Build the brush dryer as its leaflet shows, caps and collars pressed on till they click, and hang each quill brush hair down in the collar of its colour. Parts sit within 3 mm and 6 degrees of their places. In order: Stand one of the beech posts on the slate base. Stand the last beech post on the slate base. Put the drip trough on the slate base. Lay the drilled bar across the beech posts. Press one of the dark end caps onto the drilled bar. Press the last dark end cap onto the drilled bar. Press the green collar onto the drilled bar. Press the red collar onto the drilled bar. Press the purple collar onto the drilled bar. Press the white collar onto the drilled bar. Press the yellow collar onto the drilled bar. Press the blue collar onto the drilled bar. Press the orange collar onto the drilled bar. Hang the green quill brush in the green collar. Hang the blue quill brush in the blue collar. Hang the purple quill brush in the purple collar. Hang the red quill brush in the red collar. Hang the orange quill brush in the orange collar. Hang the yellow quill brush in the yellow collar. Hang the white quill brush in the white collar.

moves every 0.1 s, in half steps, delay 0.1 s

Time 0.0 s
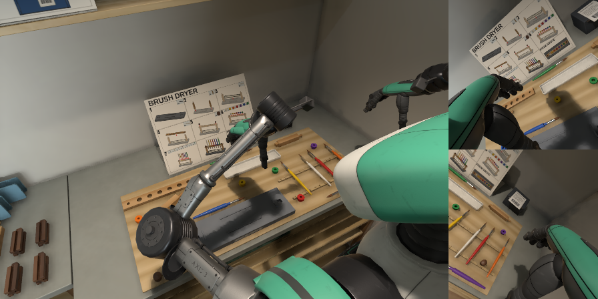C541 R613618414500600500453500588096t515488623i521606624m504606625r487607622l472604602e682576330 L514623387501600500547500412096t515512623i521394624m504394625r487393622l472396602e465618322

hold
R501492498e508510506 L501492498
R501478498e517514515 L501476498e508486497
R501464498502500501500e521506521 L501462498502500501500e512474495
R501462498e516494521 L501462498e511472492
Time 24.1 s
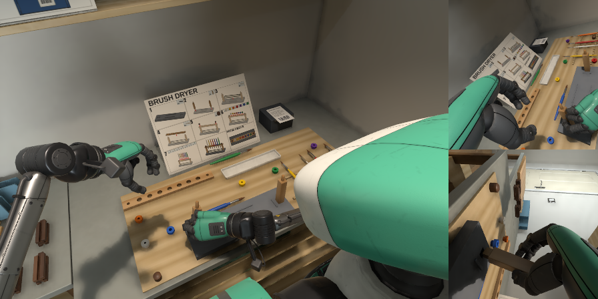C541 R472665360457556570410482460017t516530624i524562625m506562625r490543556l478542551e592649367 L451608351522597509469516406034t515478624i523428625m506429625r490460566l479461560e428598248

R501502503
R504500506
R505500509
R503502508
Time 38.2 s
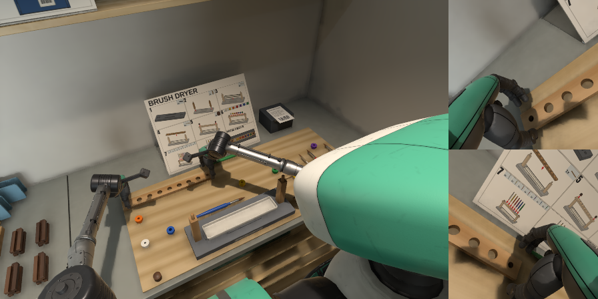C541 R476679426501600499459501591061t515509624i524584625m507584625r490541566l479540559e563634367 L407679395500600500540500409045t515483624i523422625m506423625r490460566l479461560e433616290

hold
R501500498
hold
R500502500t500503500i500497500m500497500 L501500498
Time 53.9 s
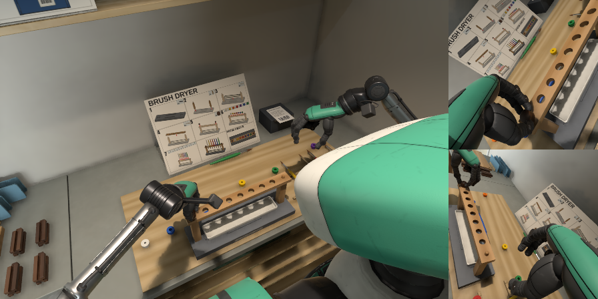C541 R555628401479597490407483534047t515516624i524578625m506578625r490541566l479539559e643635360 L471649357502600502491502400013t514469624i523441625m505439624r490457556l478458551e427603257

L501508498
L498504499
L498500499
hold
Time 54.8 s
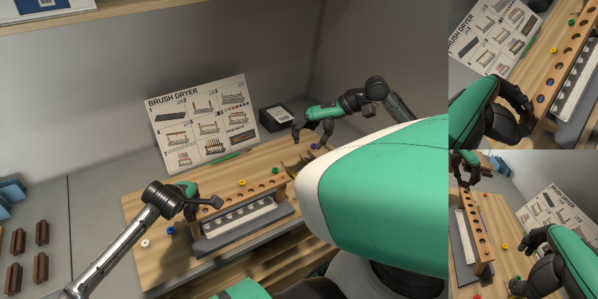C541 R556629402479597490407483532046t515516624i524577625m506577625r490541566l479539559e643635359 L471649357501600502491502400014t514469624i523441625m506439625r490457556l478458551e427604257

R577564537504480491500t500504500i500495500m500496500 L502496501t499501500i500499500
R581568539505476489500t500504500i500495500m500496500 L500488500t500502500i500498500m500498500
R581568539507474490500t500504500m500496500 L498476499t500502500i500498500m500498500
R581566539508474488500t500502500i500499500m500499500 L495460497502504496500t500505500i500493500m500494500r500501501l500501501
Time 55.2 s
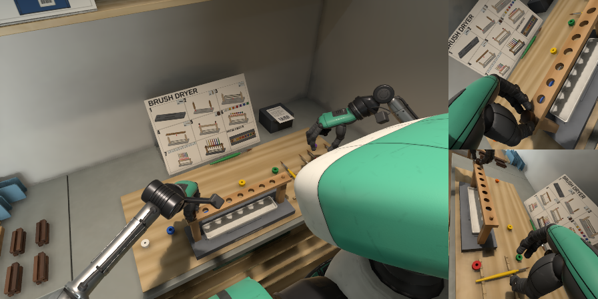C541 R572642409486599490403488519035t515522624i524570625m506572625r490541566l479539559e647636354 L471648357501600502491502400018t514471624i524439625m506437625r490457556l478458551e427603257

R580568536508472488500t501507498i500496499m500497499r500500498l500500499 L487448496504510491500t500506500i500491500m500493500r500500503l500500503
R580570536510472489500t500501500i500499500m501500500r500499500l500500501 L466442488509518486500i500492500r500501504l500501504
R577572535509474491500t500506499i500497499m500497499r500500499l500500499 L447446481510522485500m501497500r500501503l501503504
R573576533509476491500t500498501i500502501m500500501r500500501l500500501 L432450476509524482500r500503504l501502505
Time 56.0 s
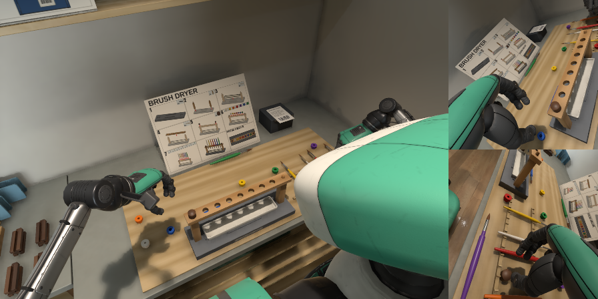C541 R602672423500600498401499484029t515525624i524569626m506569625r490541566l479539560e648636353 L455629352520598510471516405033t514478624i524429625m507429625r490460564l479461558e430600242

hold
hold
R500498500
hold
hold
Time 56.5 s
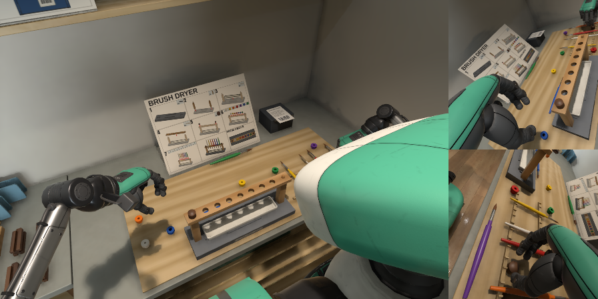C541 R604677424501600499402501482029t515525624i524569626m506569625r490541566l479539560e647637353 L452627351522597511469518407033t514478624i524429625m507429625r490460565l478461560e430599241

R500498500 L500502500
hold
L499502497
hold
hold
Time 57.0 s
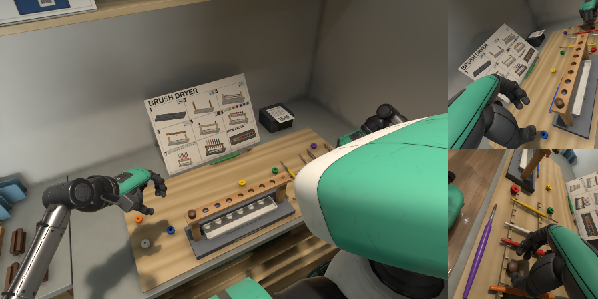C541 R604677424501600499402501482029t515525624i524569626m506569625r490541566l479539560e647637353 L451628351522597511469517407033t514478624i524429625m507429625r490460565l478461560e430599241

hold
R497514501502498501500
R496526500
R496532500
R498526499
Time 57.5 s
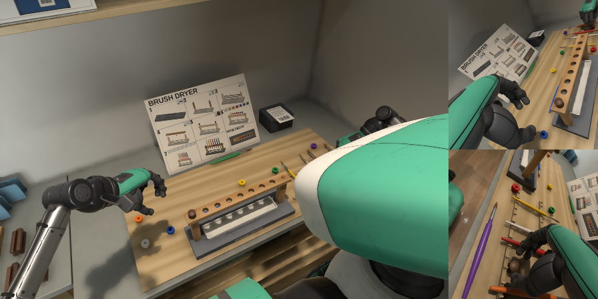C541 R603680424500600500402500482029t515525624i524569626m506569625r490541566l479539560e647638353 L451628351522597511469517407033t514478624i524429625m507429625r490460565l478461560e430599241

R500516500
hold
R500500500
hold
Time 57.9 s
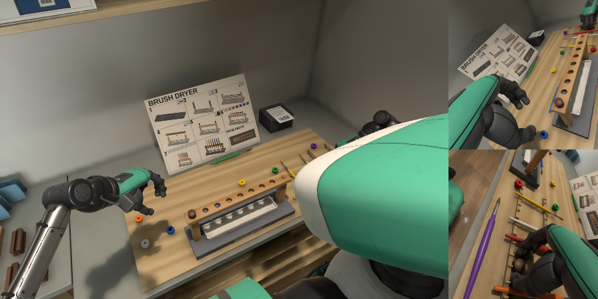C541 R603684424501600500402501482029t515525624i524569626m506569625r490541566l479539560e646639353 L451628351522597511469517407033t514478624i524429625m507429625r490460565l478461560e430599241

Rt500503500i500495499m500497500
Rt500505500i500493500m500495500
Ri500494500m500495500
Rt500504500i500495500m500495500
Rt500504500i500493500m500495500
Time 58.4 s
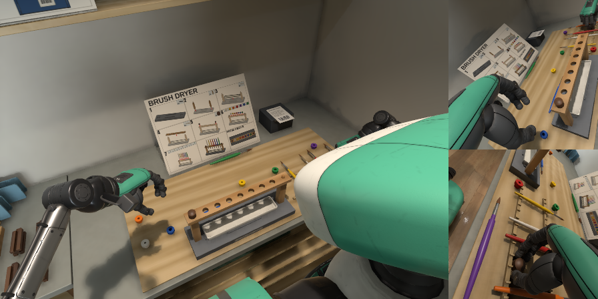C541 R603684424501600500402501482019t515529624i524563626m506564625r490541566l479539560e646639353 L451628351522597511469517407033t514478624i524429625m507429625r490460565l478461560e430599241

Rt500499500i500498500m500495500
R500496500t500501499i500497499m500499499
R500482500498502499500t501509498i499495498m500497498r500500499l500500499
R496462498498504499500t501516496i499493498m500496498r500500497l501500497
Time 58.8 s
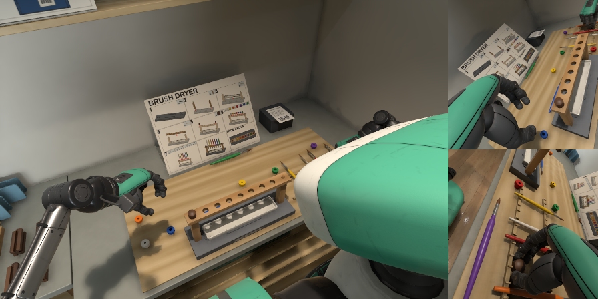C541 R603683424501600500402501482017t515528624i524560626m506561625r490541566l479539560e646639353 L451628351522597511469517407033t514478624i524429625m507429625r490460565l478461560e430599241

R478444490496510500500
R456438476494518499500i498492497m500495498r500500497l501501497
R434438466489526499500m500494497r500500497l501500497
R421442462487532500500m500493497r500500497l500500498
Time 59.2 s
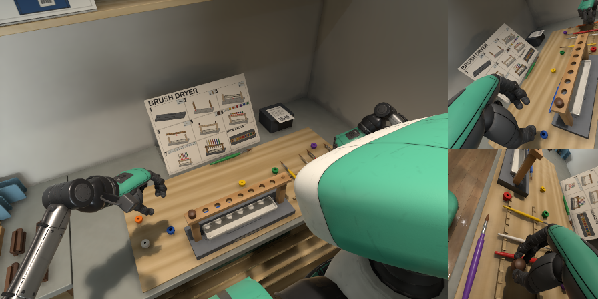C541 R597672421501600497400501491015t515531624i524560626m506561625r490540563l479540556e648638352 L451628351522597511469517407033t514478624i524429625m507429625r490460565l478461560e430599241

R414448458486534502500t502515495i498491497r500500497l500500498
R413452456486534502500t502517494m499493497r500500497l500500498
R411456455485534504500t502518494i498490497m499492497l500501498
R411456455487534505500r500501497l500501498
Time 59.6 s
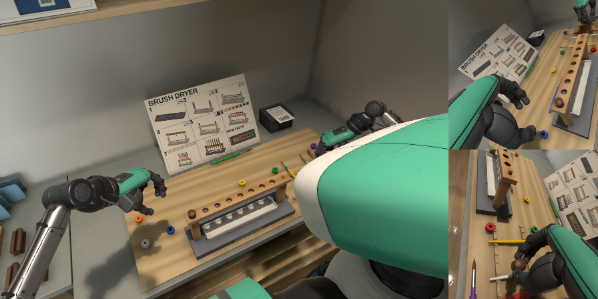C541 R579661412499599487401501514014t515531624i524560626m506561625r490540559l479540553e647639352 L451628351522597511469517407033t514478624i524429625m507429625r490460565l478461560e430599241

R409458454488528503500t502517495
R409458454492522503500
R407460453495512502500r499501499l500501499
R408460451
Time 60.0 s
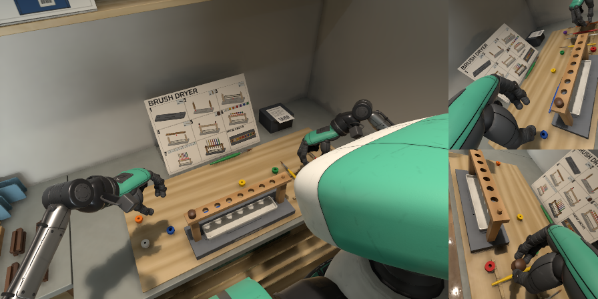C541 R560653402494598481405501532014t515531624i524560626m506561625r490541557l479541552e644640355 L451628351522597511469517407033t514478624i524429625m507429625r490460565l478461560e430599241

R409462454
R414466456r500502499
R431478464
R452492475
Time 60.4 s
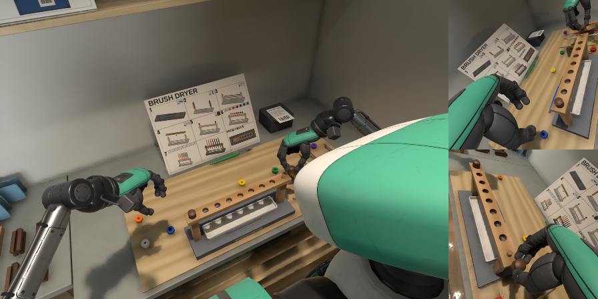C541 R542646393494598480406501533014t515531624i524560626m506561625r490543556l478542551e633641362 L451628351522597511469517407033t514478624i524429625m507429625r490460565l478461560e430599241

R477500487
hold
hold
R500500500
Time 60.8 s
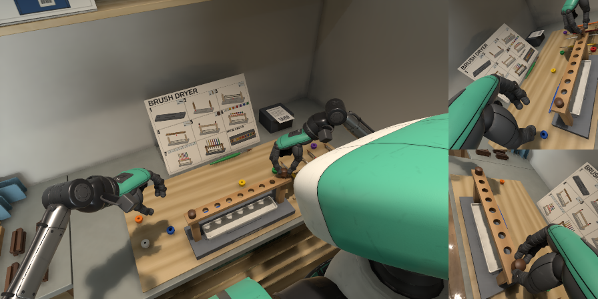C541 R538645391494598480406501533014t515531624i524560626m506561625r490543556l478542551e629642364 L451628351522597511469517407033t514478624i524429625m507429625r490460565l478461560e430599241

R500500500499500502500
R499504502
R499510502496500503500
R500510500
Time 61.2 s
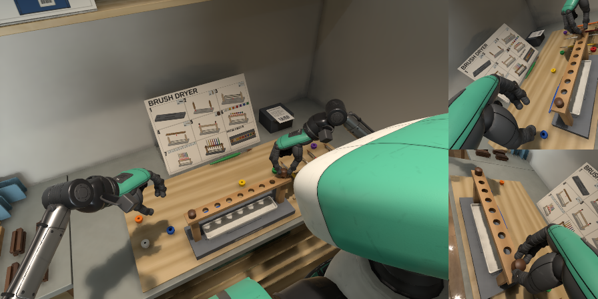C541 R538646391493598480406500533014t515531624i524560626m506561625r490543556l478542551e629642364 L451628351522597511469517407033t514478624i524429625m507429625r490460565l478461560e430599241

R499506497500500500500
R496502494509500495500
R495502491517500493500
R496502489524500492500
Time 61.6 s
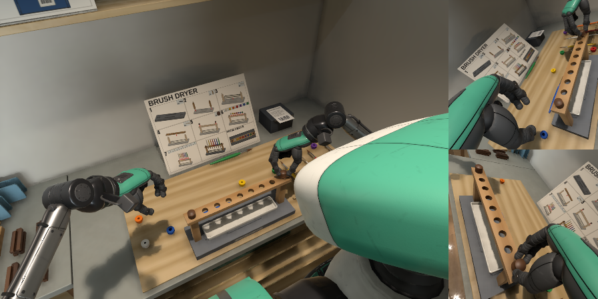C541 R537647390494598482406501533014t515531624i524560626m506561625r490543556l478542551e629643364 L451628351522597511469517407033t514478624i524429625m507429625r490460565l478461560e430599241

R498502490529500492500
R498502495520500494500
hold
R500500500
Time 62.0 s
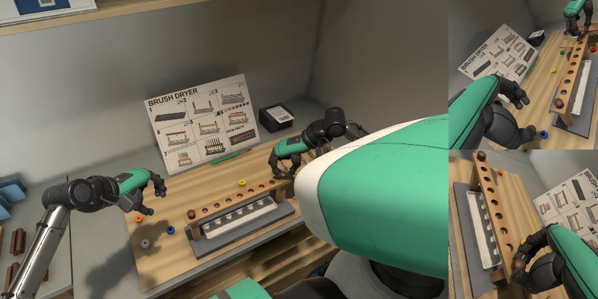C541 R537648389499600498406500533014t515531624i524560626m506561625r490543556l478542551e630642364 L451628351522597511469518407033t514478624i524429625m507429625r490460565l478461560e430599241

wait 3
R501500498
R501500498501500498500
hold
R500500500
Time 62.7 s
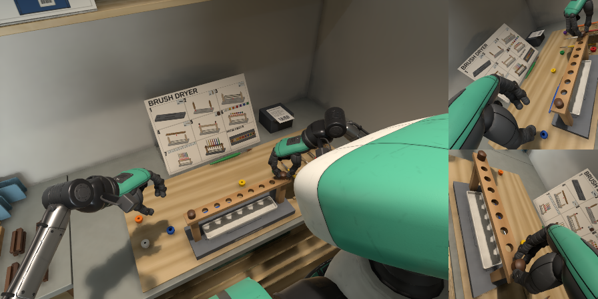C541 R537648389499600498406500533014t515531624i524560626m506561625r490543556l478542551e631642364 L451628351522597511469517407033t514478624i524429625m507429625r490460565l478461560e430599241

hold
hold
R501504498501500503500
R501508498500500504500
R501512498502500505500
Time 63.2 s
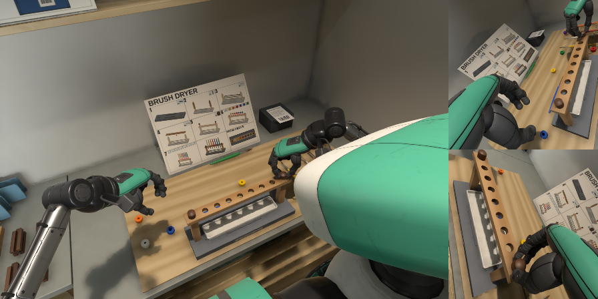C541 R537648389499600498406500533014t515531624i524560626m506561625r490543556l478542551e631642364 L451628351522597511469517407033t514478624i524429625m507429625r490460565l478461560e430599241

R501512498
R503512499501500503500
R500508500 L499500502498500499500
R500506500
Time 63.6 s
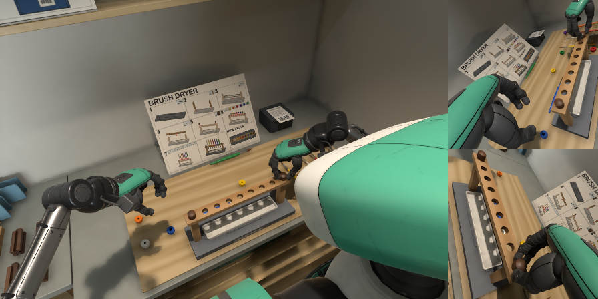C541 R537649389496600499406496533014t515531624i524559626m506561625r490543556l478542551e633642362 L452627351522597511469518407033t514478624i524429625m507429625r490460565l478461560e430599241

R500502500
hold
hold
R500500500t502513496i499492497m500495498
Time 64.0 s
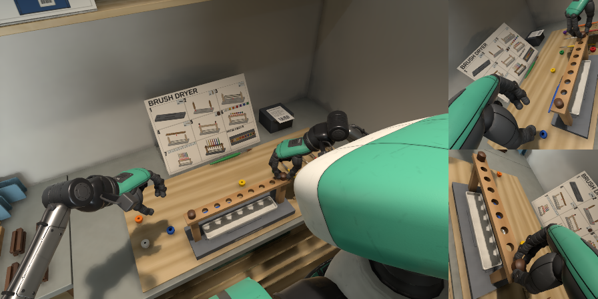C541 R537649389496600499406496533014t515531624i524559626m506561625r490543556l478542551e633642362 L451628351523597510469517407033t514478624i524429625m507429625r490460565l478461560e430600242

Rt501504499i500497499m500498499
Rt500499500i500501500m500501500
R500496500t500499500i499501500m500501500
R500484500t500498500i499502500m500502500
R499470502t500498500i500502500m500502500
R500464509t500495500i500507500m500506500r500499501l500499501
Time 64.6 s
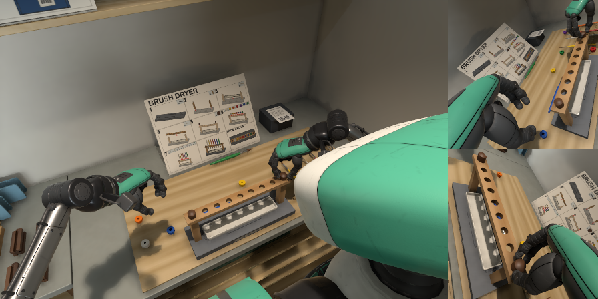C541 R537648389496600499406496533018t515529624i523561626m506563625r490543556l478542551e632642362 L451628351523597510469517407033t514478624i524429625m507429625r490460565l478461560e430600242

R502472523t500493500i500510500m500508500r500499502
R505498549t500495500r500498506l501498505
R505528571r500499504l501499504
R507552588501500498500r500498506
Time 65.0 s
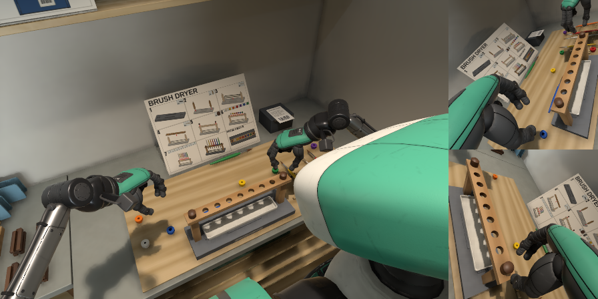C541 R538643394496600499406496533033t515523624i523571626m506570625r490542558l478540553e630640365 L451628351523597510469517407033t514478624i524429625m507429625r490460565l478461560e430599242

R508564590i500500499r500499505l501499503
R506570589501502498500
R506574585502502496500l500499502
R506578580r500500501l500500502
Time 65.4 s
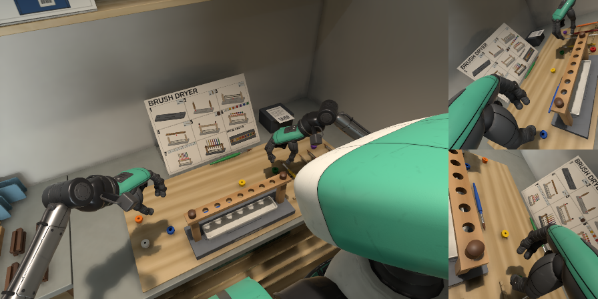C541 R539656412497600498406498533034t515522624i523571625m506571625r490540565l479539558e628642365 L451628351523597510469517407033t514478624i524429625m507429625r490460565l478461560e430599242

R505584571504500497500
R502580550
R503566526
R502540510503502499500
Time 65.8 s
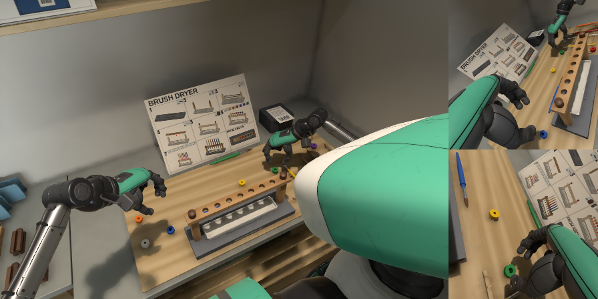C541 R540672426499600499406500533034t515522624i523572625m506571625r490540566l479539559e623644366 L451628351522597510469517407033t514478624i524429625m507429625r490460565l478461560e430599242

hold
hold
hold
hold
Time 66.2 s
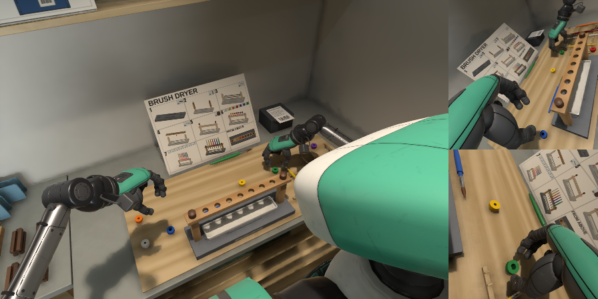C541 R540677428500600500406500534034t515522624i523572625m506571625r490540566l479539559e623645365 L451628351523597510469517407033t514478624i524429625m507429625r490460565l478461560e430599242

R498514499500498500500m501501500
R498528499
R499534497
R501528498501500498500
